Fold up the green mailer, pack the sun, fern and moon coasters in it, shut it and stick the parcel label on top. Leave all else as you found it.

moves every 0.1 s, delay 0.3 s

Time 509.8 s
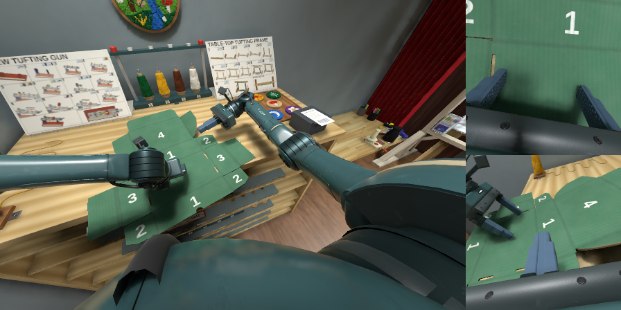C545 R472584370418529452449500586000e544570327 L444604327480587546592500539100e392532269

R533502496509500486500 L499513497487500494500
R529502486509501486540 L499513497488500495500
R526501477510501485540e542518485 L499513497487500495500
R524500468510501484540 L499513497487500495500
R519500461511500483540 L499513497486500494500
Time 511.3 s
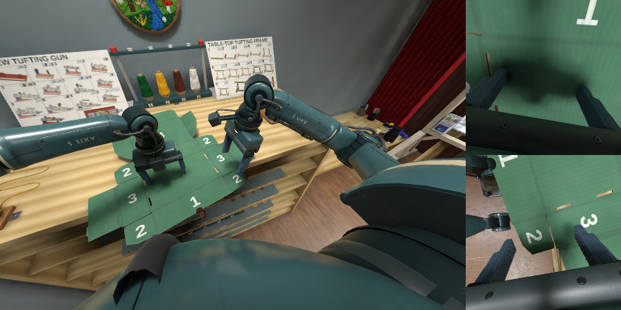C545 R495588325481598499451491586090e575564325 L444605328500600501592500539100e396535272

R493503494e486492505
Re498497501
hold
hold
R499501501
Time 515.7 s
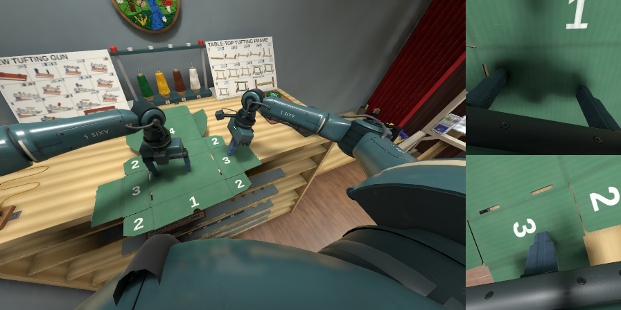C545 R496603354467594488466500594000e580560324 L447605333500600500599500517100e401535275

R490487538496505515500 L498500490513491504500e487490489
R486496539496505517500 L498500490513491504500
R483501539496505517500 L497499491512490504500
R478504537496505517500 L497499491512490504500
R474508533496505517500 L497500491512491504500
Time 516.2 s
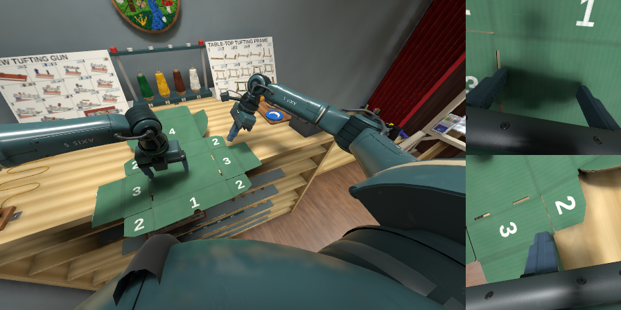C545 R494593369450586486471499596000e574559327 L446602329493598519595502530100e394530270

R470512529496505517500 L498504494513495504500
R469515524497505517500 L500507498512498505500
R472514518497505514500 L500511500509499504500
R479511513498504510500 L500512501506500503500
R488506507499502505500 L500508500
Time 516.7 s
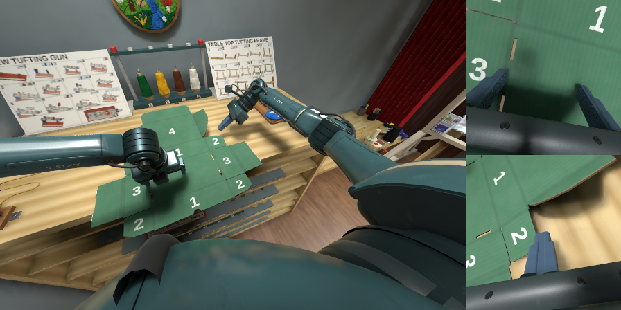C545 R481596387426565484479500598000e556563329 L445603325482590539590500543100e393530269

L500509500
R499502502
hold
R500501501500500500500
R498501500
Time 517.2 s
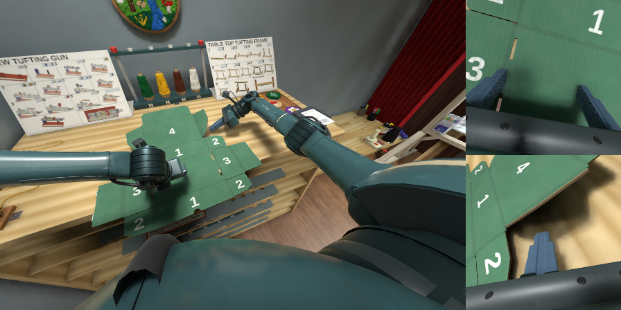C545 R473600391417555486483500599000e546563330 L445604325478586546590500544100e393531270

R487504495500501501500
R476507490499501502500 L500510500
R471506490499500503500
R471503494499500504500 L500511500499501499500
R475501497500500504500
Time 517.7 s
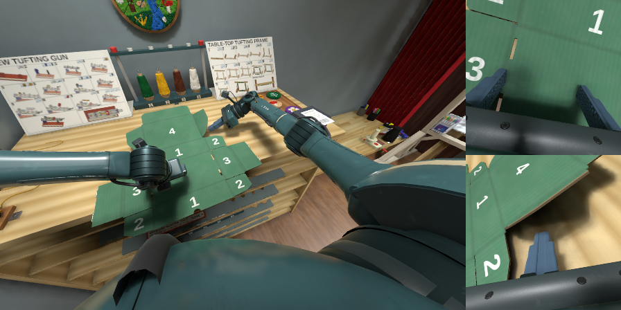C545 R470601390417554487484500599000e546565329 L445604325478586546590500544100e393531270

R481498498500500503500 L501512499500501500500
R490491498499500502500 L501512499501501500500
R497484497499500502500 L501513499502501501500
R503479494499500504500 L501513499502501501500
R505477490499500505500 L501514499502501501500
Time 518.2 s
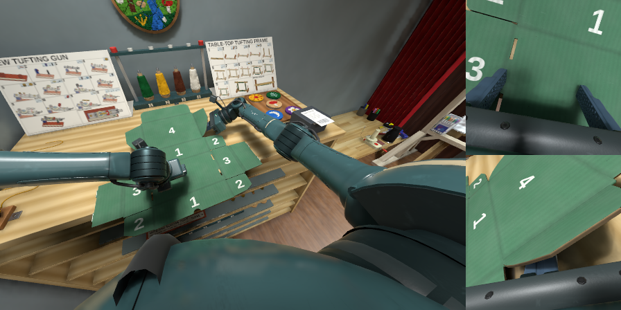C545 R458600387414549486484500599000e539566328 L445604325477584548590500544100e394531270

R508478485499498506500 L501514499502501500500
R510480480498496508500 L501515499502501500500
R511484477498494509500 L501516499501501500500
R511488477498494507500 L501516499501501500500
R507494485499496504500
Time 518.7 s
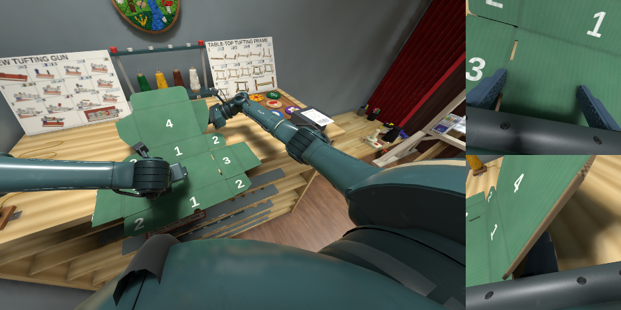C545 R460589381410541484482500598000e552570327 L445604325473579555590500544100e394532271

hold
hold
hold
R506496489499496502500 L501517499501501500500
R513491477499492504500 L501518498505501502500
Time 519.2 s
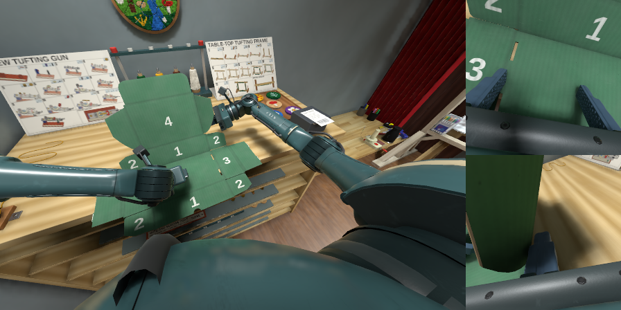C545 R464584373408533477476500597000e558574325 L445604325471576559590500544100e395533272

R516492471499490503500 L501518498506501502500
R515495471499490501500 L501519498503501501500
R514501472500491500500
R514506475500493500500
R512513479501496497500
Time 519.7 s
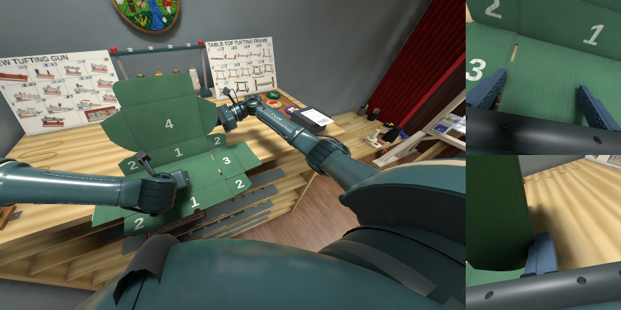C545 R469581363410529467466500594000e565576322 L445604325467566567590500543100e397535273

R511518483502498493500
R510521488504499488500
R509522492506500484500
R507521496507500484500
R506520498507500484500
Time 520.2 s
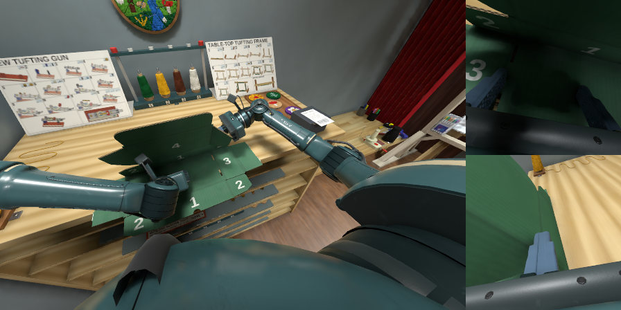C545 R476586350415535461458500591000e574577319 L445604325467565569590501543100e397535274

R506522499506499485500
R506524499504499488500
R506522501502500492500
hold
R505518502500500495500 L500519500495500497500
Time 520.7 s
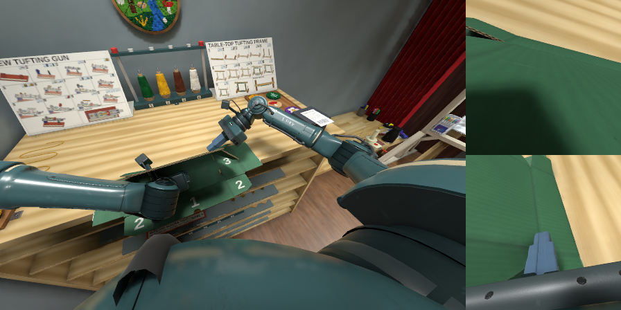C544 R478592347426559467457498590000e577572321 L445604325467565569590500543100e397535274

hold
L500519499
hold
hold
hold
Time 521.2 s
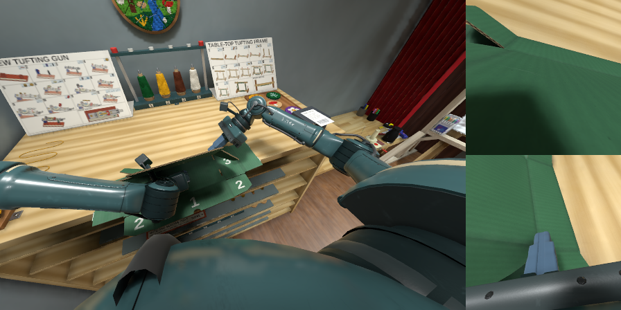C545 R479593348427561468458498591000e577572321 L445604325467564569590500543100e397535274

hold
hold
R501508502498499500500
R500502504496499504500
R498495506494499509500
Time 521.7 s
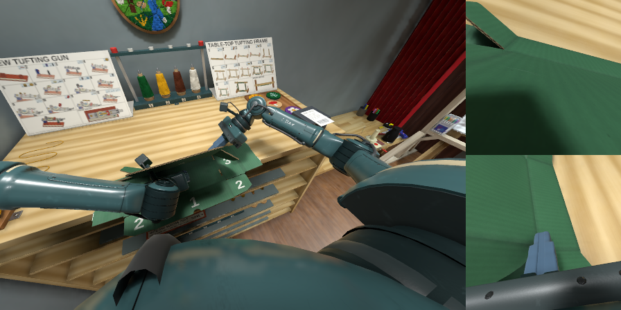C545 R479593348427561468458498591000e577572321 L445604325467564569590501543100e397535274

R495489508493500512500
R492486510493500514500
R489484513493500515500
R486485515494499512500
R487489519496500508500
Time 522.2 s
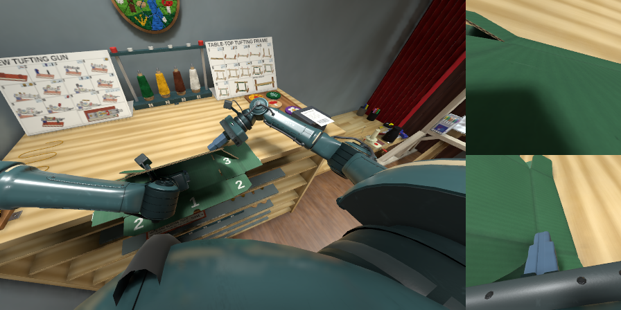C545 R478590349420547463458500591000e575575319 L445604325467564569590501543101e397535273

R488492521498500505500
R490495521499500503500
R491499520 L500518499491501495500
R491502518 L500518499486501493500
R492504516499501500500 L500517499484500492500
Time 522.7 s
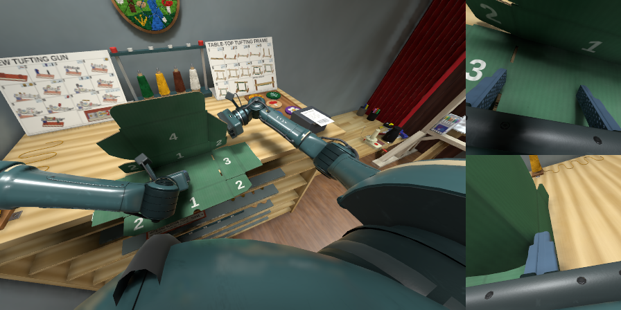C545 R472583358414530459457500590000e564575323 L445604325467565569590501543100e397535274

R494505516 L500516499484500492500
R499506515500500500500 L500515499484500492500
R503505514 L500514499484501492500
R513501515 L500513499485501492500
R522495515 L500512499487500493500
